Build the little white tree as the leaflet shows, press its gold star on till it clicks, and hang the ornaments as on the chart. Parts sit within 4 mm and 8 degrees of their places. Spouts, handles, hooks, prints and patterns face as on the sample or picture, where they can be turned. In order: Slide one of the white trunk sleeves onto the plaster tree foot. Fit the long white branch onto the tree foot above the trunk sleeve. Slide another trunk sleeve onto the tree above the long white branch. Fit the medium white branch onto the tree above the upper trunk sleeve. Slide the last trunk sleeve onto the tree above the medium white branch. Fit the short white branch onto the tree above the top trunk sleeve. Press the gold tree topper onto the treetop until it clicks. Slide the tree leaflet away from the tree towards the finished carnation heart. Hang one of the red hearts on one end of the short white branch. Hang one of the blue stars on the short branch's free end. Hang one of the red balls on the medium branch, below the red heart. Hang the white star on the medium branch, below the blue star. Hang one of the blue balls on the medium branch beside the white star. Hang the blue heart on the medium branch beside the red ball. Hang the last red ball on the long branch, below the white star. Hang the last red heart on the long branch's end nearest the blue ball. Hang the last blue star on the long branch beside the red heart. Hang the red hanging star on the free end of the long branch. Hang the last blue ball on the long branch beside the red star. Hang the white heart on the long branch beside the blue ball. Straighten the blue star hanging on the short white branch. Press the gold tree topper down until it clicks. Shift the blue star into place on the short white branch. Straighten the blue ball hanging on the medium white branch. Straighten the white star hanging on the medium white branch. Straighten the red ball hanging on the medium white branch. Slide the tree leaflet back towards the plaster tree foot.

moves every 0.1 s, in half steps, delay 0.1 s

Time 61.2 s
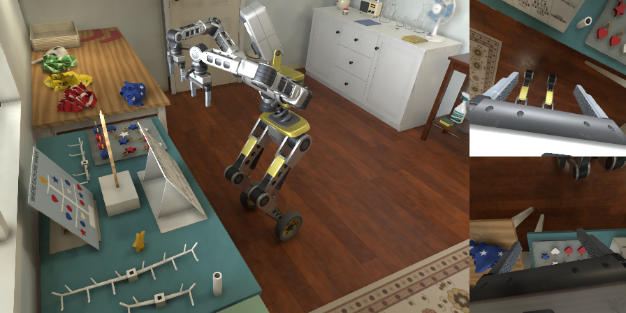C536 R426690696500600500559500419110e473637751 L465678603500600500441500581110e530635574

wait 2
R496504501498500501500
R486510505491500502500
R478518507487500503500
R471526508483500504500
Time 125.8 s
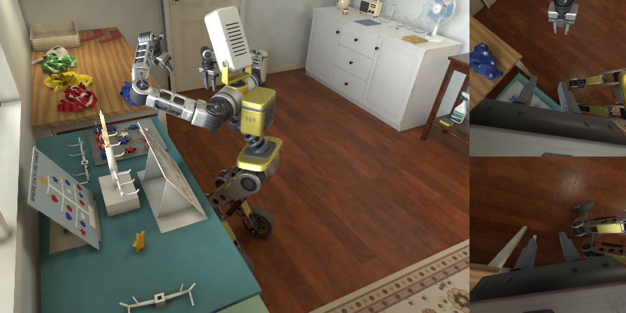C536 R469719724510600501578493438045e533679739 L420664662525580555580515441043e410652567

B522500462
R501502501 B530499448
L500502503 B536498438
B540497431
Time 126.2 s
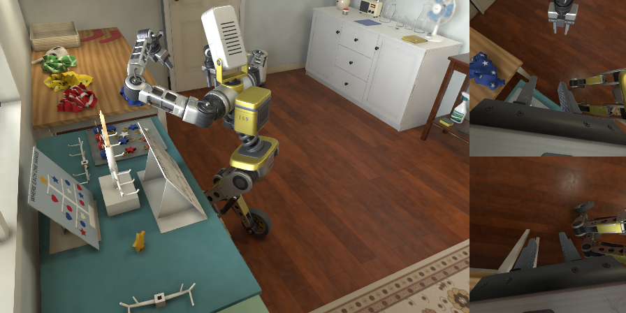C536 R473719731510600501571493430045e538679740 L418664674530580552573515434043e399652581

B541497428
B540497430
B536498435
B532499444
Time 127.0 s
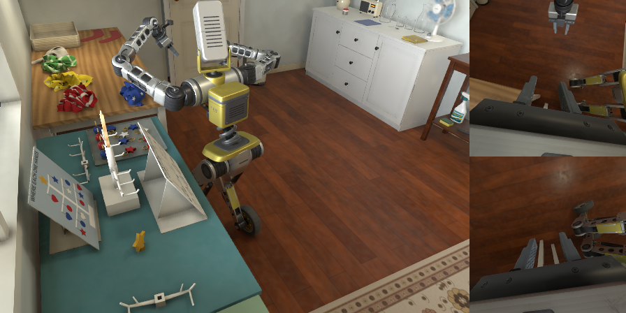C536 R494720754509600497543493410045e558679740 L423665719546580538546515413043e372652638

hold
hold
hold
hold
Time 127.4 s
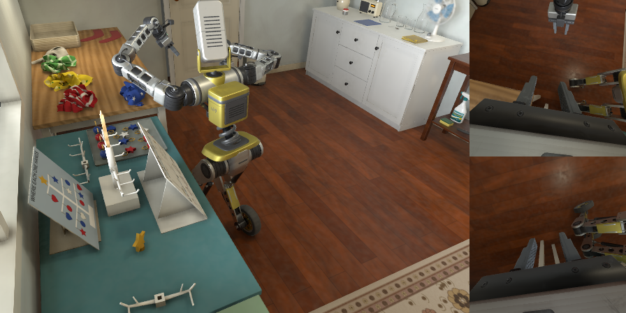C536 R494719754509600497543493410045e558679740 L423664719547580538546515412043e372652638

L488510490502504507500
L476524476501508517500
L455542457501514530500
L439556439502518542503
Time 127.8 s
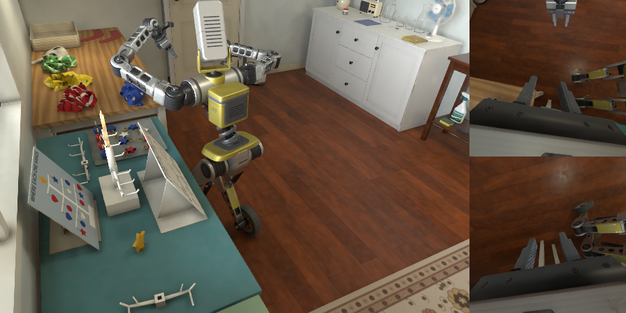C536 R494719754509600497543493410045e558679740 L419668716541583537541519411043e371652636

L424564427500522546500
L419564423497522545500
L418562420494522540500
L418558420491522537500
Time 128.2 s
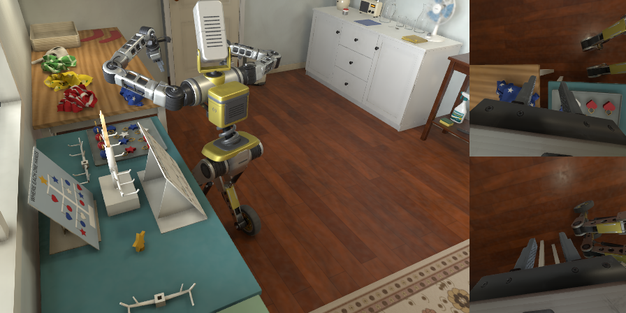C536 R494719754509600497543493410045e558679740 L403681700517593532518529406046e365655624

L416556418488520532500
L416554418485520529500
L419552417484520524500
L419548417483520522500
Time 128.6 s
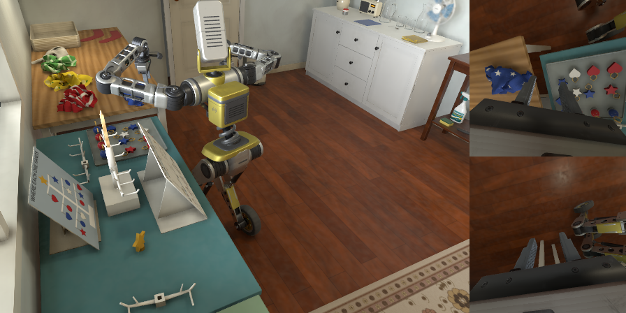C536 R494719754509600497543493410045e558679740 L385693683500597523497522403046e361660608

L419548415482518518500
L419546415481518515500e506522425
L420546413480520511500e512518428
L420544413479520508500
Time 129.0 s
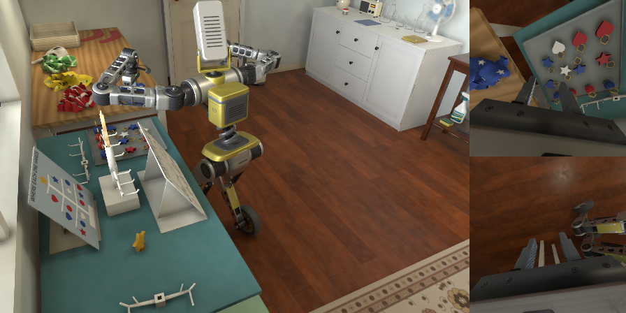C536 R494719754509600497543493410045e558679740 L368703664490599510481508402046e361666592

L423546411476520503500
L424546412477522501500
L425544410476524497500
L428544409475524492500
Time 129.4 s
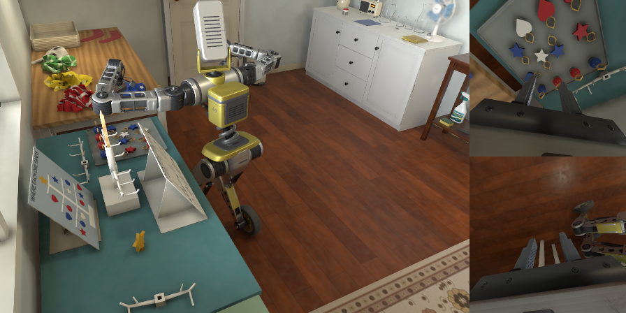C536 R494719754509600497543493410045e558679740 L351713645489599496466492406046e365671578

L429546409474526488500
L431546410474528484500
L434546407474532477500
L437546405475534473500
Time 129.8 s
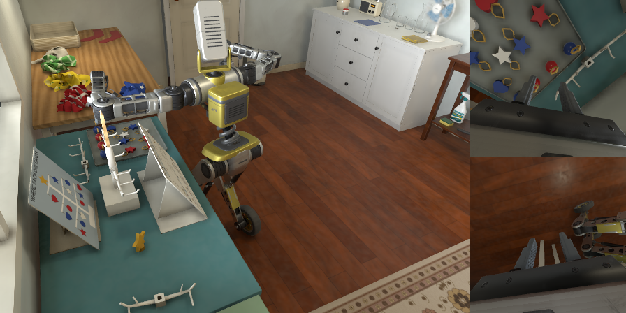C536 R494719754509600497543493410045e558679740 L336723626497598478447480418046e367675572

L442548403475538467500
L448550404474540461500
L454548413478542456500e484506533
L463544422482540457500e481508540
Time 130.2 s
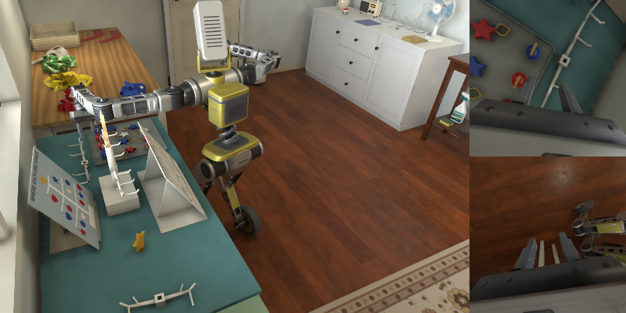C536 R494719754509600497543493410045e558679740 L324734605514590459422485439046e366677574

L475532444487530467500e485506535
L485520466492520477500
L491508487497510489500
hold
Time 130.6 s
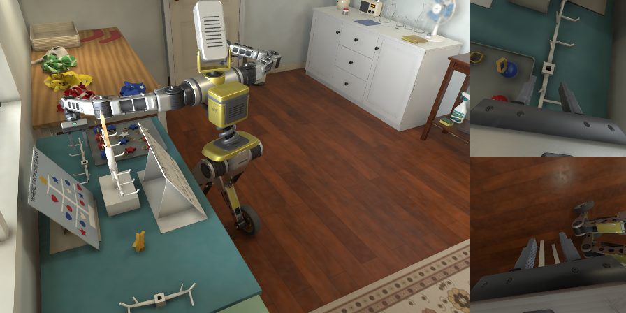C536 R494719754509600497543493410045e558679740 L320740594525582449410500456046e363678581

hold
hold
L503506497
L505514491
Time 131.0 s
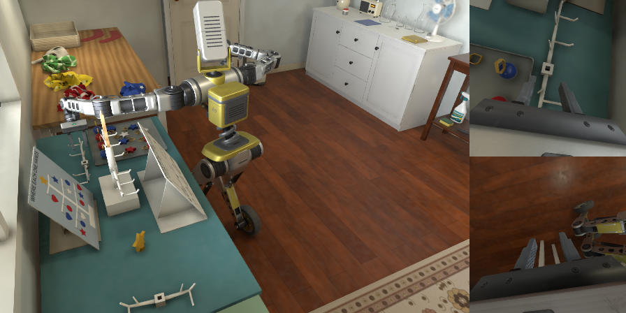C536 R494719754509600497543493410045e558679740 L320740594525582448410500457046e363678582

L510528482
L513540477500502500500
L515546473
L514544475
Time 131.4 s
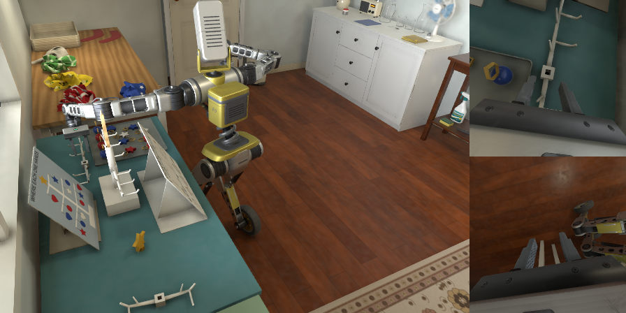C536 R494719754509600497543493410045e558679740 L322747590524582448410500457046e364679579

L511536478
L507526483
L505516491
L501508496
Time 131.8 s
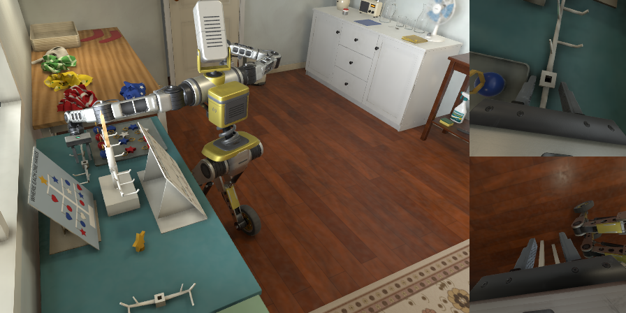C536 R494719754509600497543493410045e558679740 L324754585524582448409500457046e365681576

L501502498
L501500498
L500500500500500500460
L500500500500500500460
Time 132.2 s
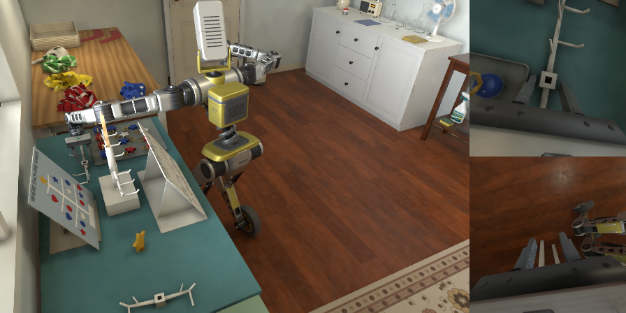C536 R494719754509600497543493410045e558679740 L324754585524582448410500457046e366681576

L500500500500500500460
L500500500500500500490
L500500500500500500490
L500500500500500500490
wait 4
L500492500
L500482500
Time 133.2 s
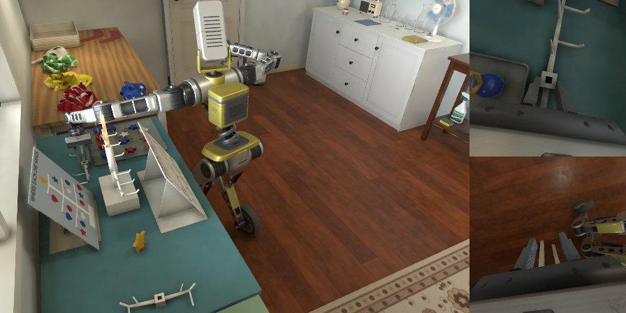C536 R494719754509600497543493410045e558679740 L324754585524582448409500457029e366681576

L500460506503496503500
L499440516506492506500
L496426541515482511500
L493420565524472516500
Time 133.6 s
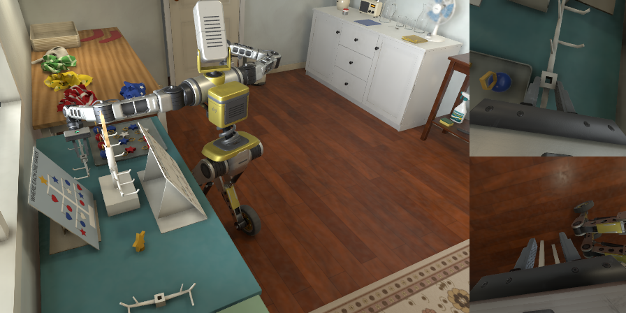C536 R494719754509600497543493410045e558679740 L324744588524585452411499454029e367679573

L494418586531462520500
L500416596534456519500
L505416600533452514500
L509416601533450510500
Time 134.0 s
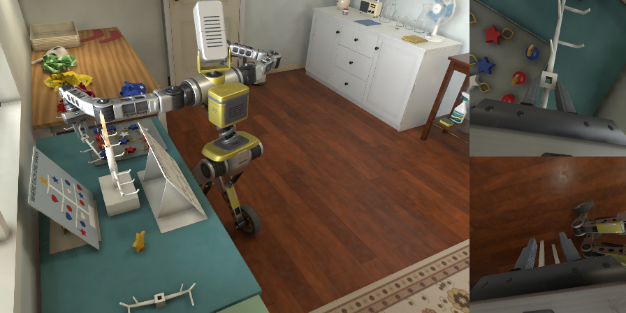C536 R494719754509600497543493410045e558679740 L323726606521596480429501430029e368676571

L513416600529448507500
L518416600527448502500
L523414597524446497500
L527414596523446492500e494476519
